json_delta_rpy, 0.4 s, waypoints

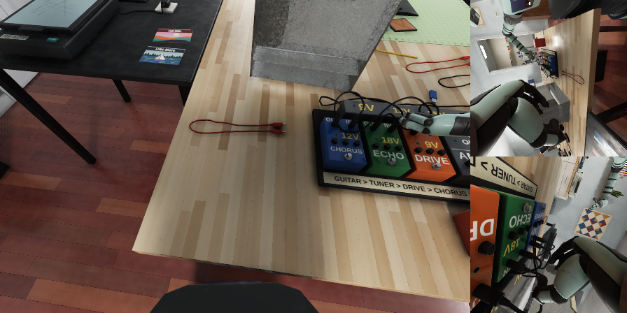R 511 -400 124, 85 13 -52, -11 99 8, 14, tips 15 20 91, 14 58 92, 5 37 62. L 498 420 299, 73 -22 -64, 29 96 0, 13, tips 14 -21 90, 14 -58 92, 6 -36 62. Base. Head -1 44. Camera 191 -2 473, 54 -2 -84, -2 -100 1

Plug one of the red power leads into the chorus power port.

{"right": {"position": {"x": -28.8, "y": -4.5, "z": 55.8}, "rotation": {"roll": 0.1, "pitch": 0.0, "yaw": 0.1}, "thumb": {"thumb_x": -0.2, "thumb_y": 0.7, "thumb_z": 0.0}, "index": {"index_x": -0.2, "index_y": -0.1, "index_z": 0.0}, "middle": {"middle_x": 0.0, "middle_y": 0.1, "middle_z": -0.7}}, "left": {"position": {"x": 0.3, "y": 0.0, "z": -0.3}, "thumb": {"thumb_x": 0.2, "thumb_y": 0.2, "thumb_z": -0.1}, "index": {"index_x": -0.2, "index_y": 0.1, "index_z": 0.0}, "middle": {"middle_x": 0.0, "middle_y": -0.5, "middle_z": -0.7}}}
